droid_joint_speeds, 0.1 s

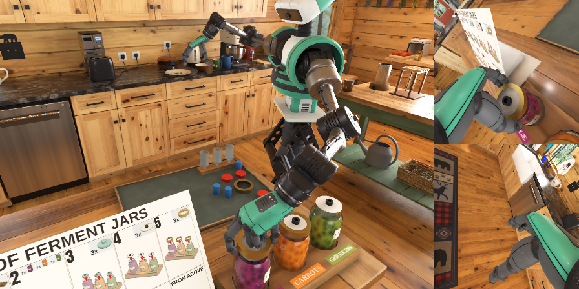R joints 93 64 -72 121 -110 89 -121, 433 -215 1272, -1 0 -100, 100 -7 -1, 96, tips 15 -12 123, 21 106 124, 4 106 125, -13 107 122, -28 104 102. L joints -5 62 48 53 68 -75 -45, 276 770 1080, -1 -1 -100, -98 -19 1, 77, tips 15 -1 124, 24 -93 126, 6 -92 125, -10 -41 57, -22 -41 51. Torso joints 419. Base. Camera 371 1212 1547, -3 -89 -46, -100 3 1

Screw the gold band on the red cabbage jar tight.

[0.00, -0.01, 0.00, -0.01, 0.00, 0.01, 0.00, 0.00, 0.000, 0.000, 0.000, 0.000, 0.000, 0.000, 0.000, 0.000, 0.000, 0.000, 0.000, 0.000, 0.000, 0.000, 0.000, -0.30, -0.38, 0.08, 0.95, -1.28, 0.24, 2.47, 0.19, 0.000, 0.000, 0.000, 0.000, 0.000, 0.000, 0.000, 0.000, 0.000, 0.000, 0.000, 0.000, -0.011, -0.007, -0.007, -0.001, 0.000, 0.000, 0.00]
